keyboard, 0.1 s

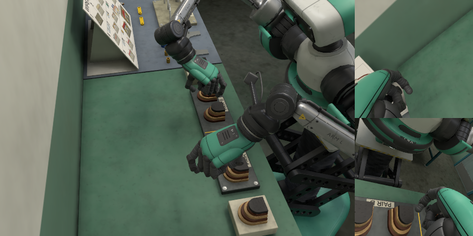R 75 663 763, 0 100 0, 95 -1 -32, 40, tips 15 9 115, 15 85 118, 6 44 73, -9 39 62, -21 39 56. L 72 594 434, -1 100 0, 99 1 17, 41, tips 14 -9 117, 15 -86 118, 6 -44 74, -10 -40 66, -22 -39 59. Camera 1624, -1 71 70, 100 1 0

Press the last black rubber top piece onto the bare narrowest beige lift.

R> a11 r8 w4 e8 thumb 1 -1 1
